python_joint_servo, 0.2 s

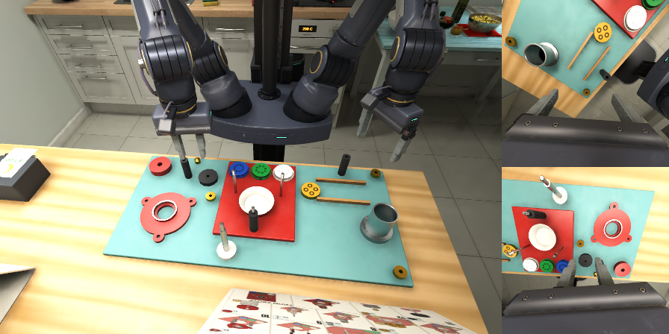R joints -10 26 10 88 -24 75 18, 477 -141 1055, 0 0 -100, 16 -99 0, 36. L joints 13 6 10 107 -23 69 -52, 382 292 1039, 0 0 -100, -85 -52 0, 103. Torso joints 513. Base. Camera 912 59 1495, -67 -10 -73, -12 99 -3
right.servo_j([-0.178, 0.453, 0.172, 1.528, -0.417, 1.306, 0.316])
right.gripper.move(0.036)
left.servo_j([0.219, 0.099, 0.181, 1.863, -0.395, 1.198, -0.910])
left.gripper.move(0.103)
torso.move(0.513)
base.move(0.000, 0.000, 0.000)

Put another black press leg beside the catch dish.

right.servo_j([-0.098, 0.343, 0.153, 1.640, -0.407, 1.274, 0.228])
left.servo_j([0.192, 0.075, 0.191, 1.981, -0.409, 1.117, -0.758])
left.gripper.move(0.063)
